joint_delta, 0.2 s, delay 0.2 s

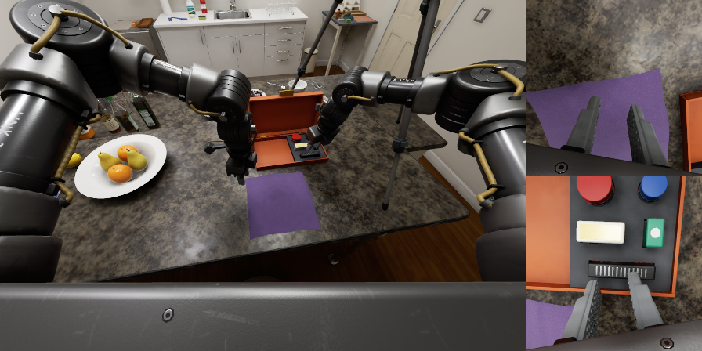R joints 96 25 -110 81 -62 0 -57, 644 -206 86, 22 10 -97, 41 -91 0, 30. L joints 106 8 -111 108 -68 9 83, 462 64 126, 0 0 -100, 96 -28 0, 30. Torso joints 927. Base. Head 0 54. Camera 124 -1 603, 59 0 -81, 0 -100 0

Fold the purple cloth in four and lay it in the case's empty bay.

R515520485588495525379500 L439471507526492432733500 B500500500
